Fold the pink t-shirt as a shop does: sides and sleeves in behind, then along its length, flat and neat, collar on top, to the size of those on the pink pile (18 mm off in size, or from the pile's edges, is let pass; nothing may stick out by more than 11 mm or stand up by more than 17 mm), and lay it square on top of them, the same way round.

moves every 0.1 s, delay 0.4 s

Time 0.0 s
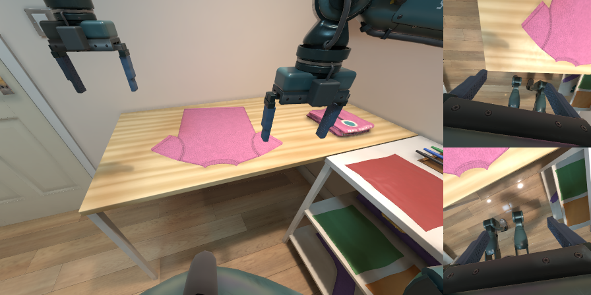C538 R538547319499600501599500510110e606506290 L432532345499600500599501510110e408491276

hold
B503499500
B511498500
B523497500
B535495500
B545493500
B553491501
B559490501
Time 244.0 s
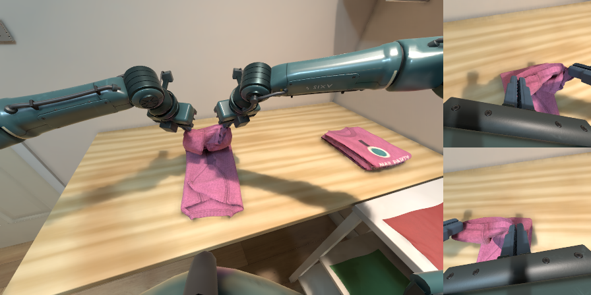C538 R504566365473577558591499542003e586510306 L473567361516577562597500474003e399534292

hold
hold
hold
hold
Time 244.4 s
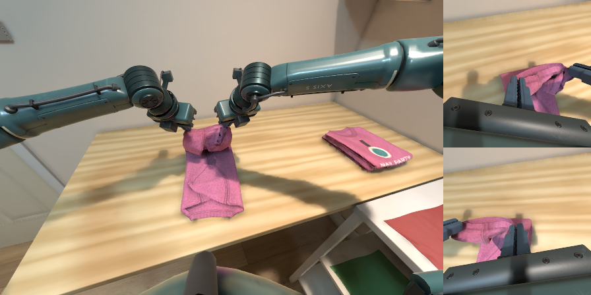C538 R504566365473577558591500542003e586510305 L473567361516577561597500474003e399534291

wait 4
R500502495 L500502495
R501504489501500501500 L500504490501500500500
R502506484 L500506485
R502507482501500501500 L501507481502500499500
R501510480502500501500 L501509479
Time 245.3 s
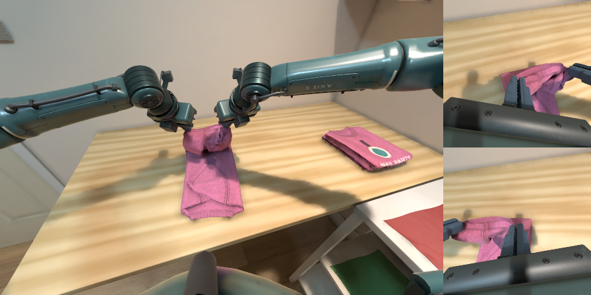C538 R504566365473577558591500542003e586510305 L473567361516577561597500474003e399534291

R501511478502500501500 L502512478502500499500
R502513479501500501500 L502513479
R502514480501500501500 L501514480501500500500
R502515481 L502515481
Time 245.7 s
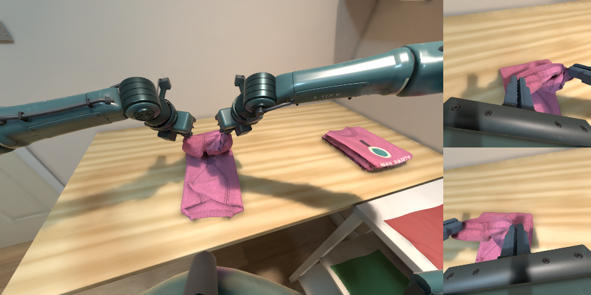C538 R505568359473576559591500542003e589510304 L473569355516576563597500474003e396535289

R502517481 L502517482501500500500
R502518482501500500500e500505502 L502517482e497506497
R502518482 L502518482
R502517482 L502517482
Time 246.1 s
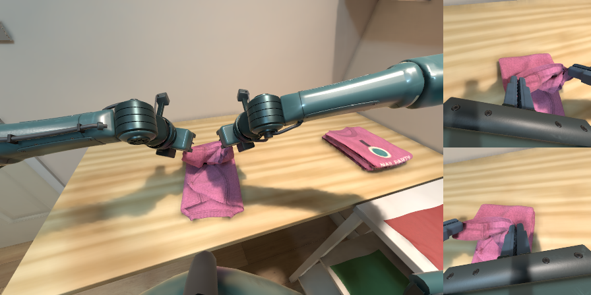C538 R505575349471574561591500542003e592512303 L474576345517574565597500474003e393538287

R502517482500500500500 L502518482501500500500
R502516483501500501500 L502517483
R502515484 L502515485501500500500
R501512487 L501512487
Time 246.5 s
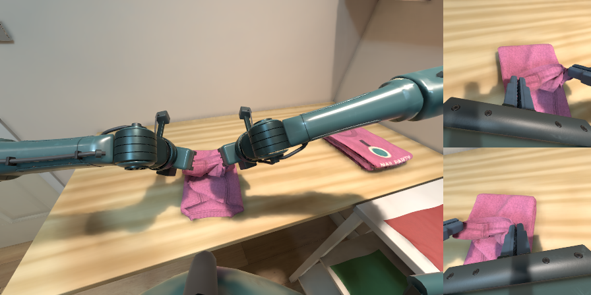C538 R506581343471573562591500542003e592515304 L475582338517573566597500475003e392541286

R500509490501500500500 L501509490
R501505495 L500504495500500499500
R501502498
L500500500
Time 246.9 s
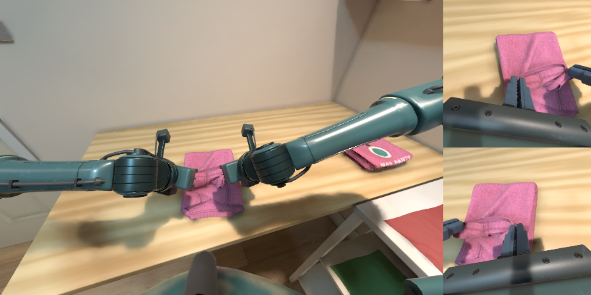C538 R507589335471572562591501542003e592519306 L476590330517572567597500474003e392546285

hold
hold
hold
R500500501 L500501500
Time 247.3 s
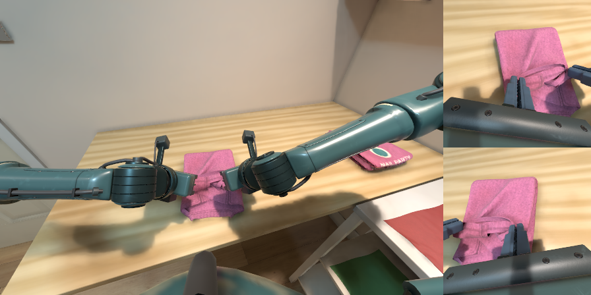C538 R508590333471572563591500542003e592521307 L476591329518572567597499474003e391548285

L500501501
R500500501
hold
hold
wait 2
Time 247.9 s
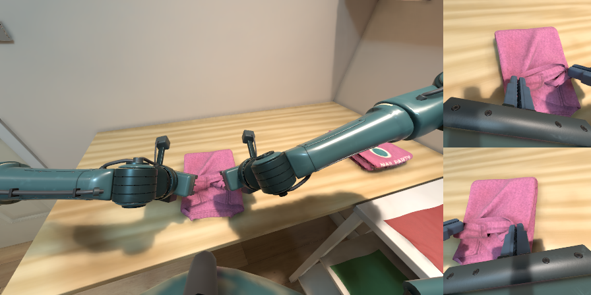C538 R508591333471572563591500542003e592521307 L476592329518572567597500474003e392548285

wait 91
R500500496 L500500499
R500501492 L500501498
R501501489499500500500 L500501496500500501500
R501501488 L500501496
R501501488499499499500 L500500496
R501502488 L500501496
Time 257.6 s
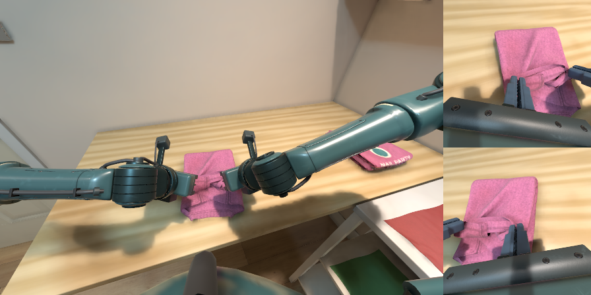C538 R508591332471572563591500542003e592521307 L476592329518572567597499474003e392548285

R501502489 L500501497
R501501491499500500500 L501500498501500500500
R500500494 L500500499
R500500498 L500500499
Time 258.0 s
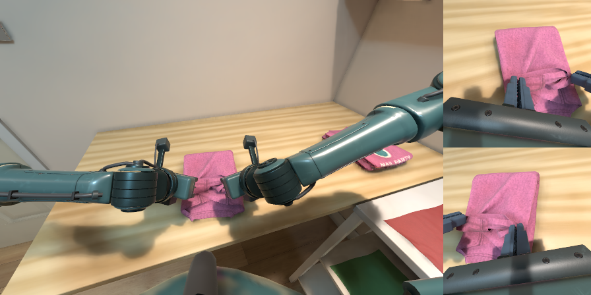C538 R508591327471573562590500543003e592522307 L476592327518572567597500474003e392549285

hold
hold
hold
hold
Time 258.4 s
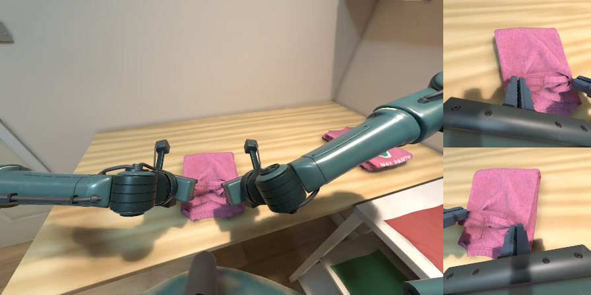C538 R508591324471573561590500543003e591522307 L476592326518572568597501474003e392549285

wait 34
R501500497 L500501498499500500500
R501500495499501499500 L500501495
R501501493e495495501 L501501494499500500500e501496501
R500501492498500499500e496495501 L501501493e501496501
R501500492 L501500493499501501500e501499501
R501500494 L501501494e501500501
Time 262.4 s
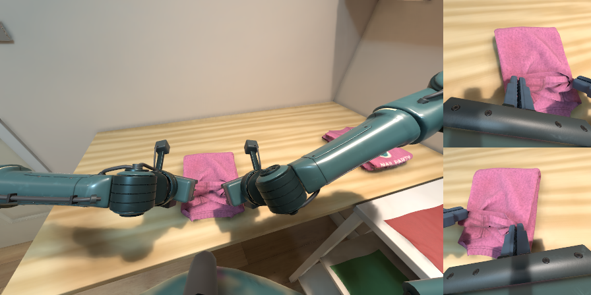C538 R508591323471573561590500543003e591522307 L476592326518572567597500474003e392549285

R500500497 L501501497499500500500
R500500499499500500500 L500500499
hold
hold
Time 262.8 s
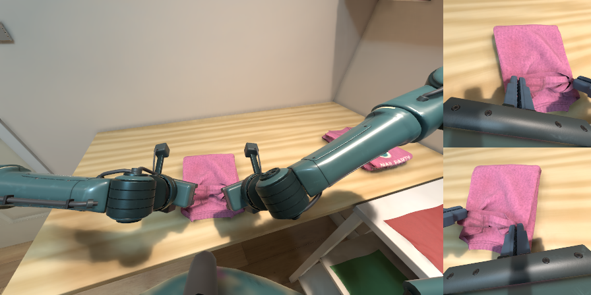C538 R509592320472575560591500542003e590521307 L477593323518573566597500474003e392549285

hold
hold
hold
hold
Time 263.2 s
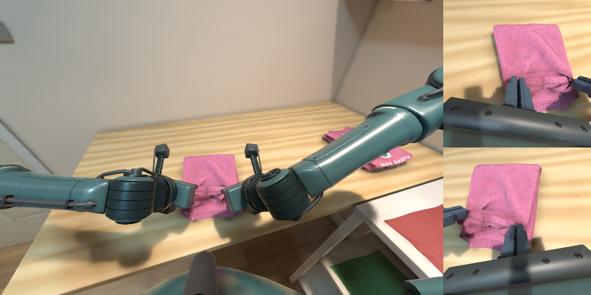C538 R509592319472576559591500542003e590521307 L477593322518573566597500474003e392548285

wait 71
R500500500500500500505 L500500500500500500510
R501500500500501500514 L499500499500500500513
hold
R502498501500500499508 L497498499500500500505
R504490504499497499500 L495490500499502500500
R506482507498494499500 L494482501497506501500
R504483509496492498500 L496482503496509502500
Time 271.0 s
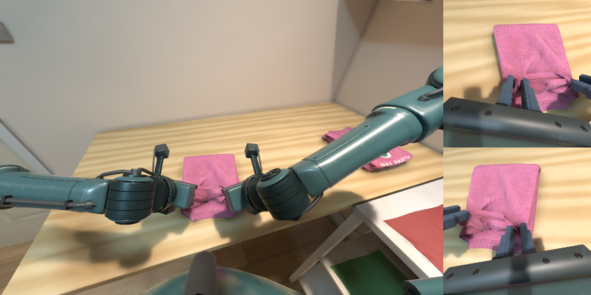C538 R509592319473576559591500542017e590521307 L476593322518573566597500474016e392548285

R500488512495491497494 L498488506495510502494
R497492515495490496500 L500492510494511503500
R497494516494489496493 L501494513493512504494
R496496517494489496500 L502495515493512504500
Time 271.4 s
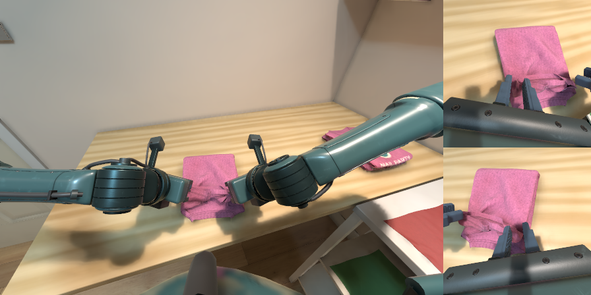C538 R511587321470577556588499547022e594517304 L474588322521575562595500468021e389545283

R495497518494490496497 L503497516493512503497
R494499517495490495500 L503498515493512503500
R494500517495489495500 L503499515494511504500
R494502517495489495500 L504502516494511505500
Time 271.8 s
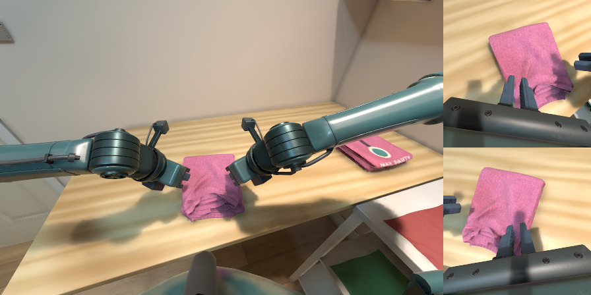C538 R510584328467583545580499560012e598513300 L474585327526582551588501453012e387540281

R493505518495489495491 L505505516494512505492
R492509517496489494500 L505509515495512505500
R493512514496489494500 L505512513495512505500
R494513508496490495500e485506509 L505514508496510505500e515500511
